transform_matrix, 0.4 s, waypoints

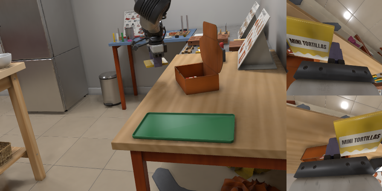R -188 86 115, -1 6 -100, -11 99 6, 0. L -202 214 116, 0 -7 -100, -10 99 -7, 0. Base. Camera -233 -1275 469, -3 94 -35, 99 -1 -12
right matrix: -0.994 -0.106 -0.014 -0.188 -0.106 0.993 0.059 0.086 0.007 0.060 -0.998 0.115; gripper: 0.000
left matrix: -0.995 -0.099 0.003 -0.202 -0.099 0.993 -0.067 0.214 0.004 -0.067 -0.998 0.116; gripper: 0.000
base: 0.000 0.000 0.000

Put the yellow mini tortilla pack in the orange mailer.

right matrix: -0.994 -0.104 -0.015 -0.188 -0.105 0.992 0.067 0.088 0.008 0.068 -0.998 0.116
left matrix: -0.995 -0.099 0.003 -0.203 -0.099 0.992 -0.076 0.210 0.005 -0.076 -0.997 0.117
base: 0.002 0.008 -0.010
